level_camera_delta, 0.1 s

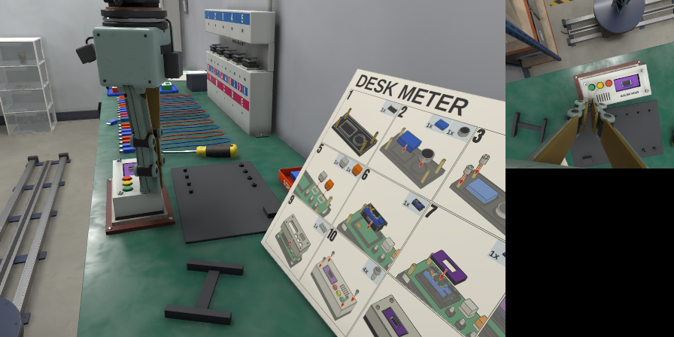R -167 267 574, 0 100 0, 5 0 100, 7. Base. Camera 346, 1 40 92, 100 -1 0

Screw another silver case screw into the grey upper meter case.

R500500500500500500507
